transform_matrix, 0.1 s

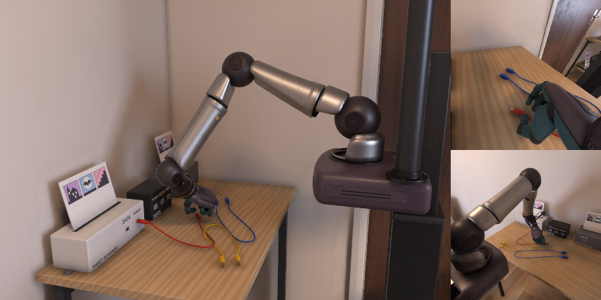R 528 -28 24, 30 -36 -88, -77 -64 0, 10, tips 17 29 106, 18 64 108, 6 44 74, -10 41 66, -22 39 60. Base. Camera 8 1177 551, 33 -91 -24, -94 -33 -1
matrix: 0.570 -0.765 0.299 0.528 -0.674 -0.644 -0.362 -0.028 0.470 0.005 -0.883 0.024; gripper: 0.010; thumb: 0.017 0.029 0.106; index: 0.018 0.064 0.108; middle: 0.006 0.044 0.074; ring: -0.010 0.041 0.066; little: -0.022 0.039 0.060
base: 0.000 0.000 0.000

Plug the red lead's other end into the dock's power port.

matrix: 0.576 -0.759 0.304 0.533 -0.668 -0.651 -0.359 -0.036 0.471 0.004 -0.882 0.008; thumb: 0.017 0.029 0.107; index: 0.017 0.064 0.108
